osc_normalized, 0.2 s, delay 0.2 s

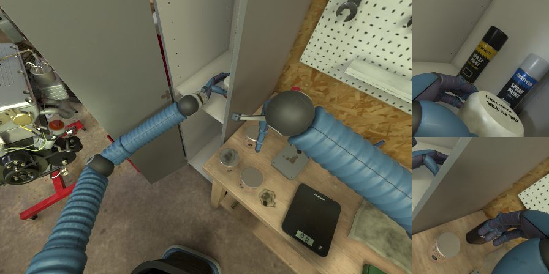R 669 -125 1179, 0 0 -100, 100 0 0, 116, tips 15 -27 139, 23 111 142, 6 111 142, -11 111 137. L 953 25 1055, 42 -89 -15, -91 -42 -4, 109, tips 15 21 141, 23 -104 142, 6 -104 142, -11 -104 138. Camera 309 -63 1677, 48 17 -86, 33 -95 0

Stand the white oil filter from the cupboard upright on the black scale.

[0.001, -0.001, 0.000, 0.000, 0.000, 0.000, -1.00, 0.000, 0.000, 0.000, 0.000, 0.000, 0.000, 0.000, 0.000, 0.000, 0.000, 0.000, 0.000, 0.001, -0.001, 0.000, 0.000, 0.000, 0.000, -0.70, 0.001, -0.043, 0.004, 0.003, -0.007, 0.000, 0.000, 0.000, 0.000, 0.000, 0.000, 0.000]
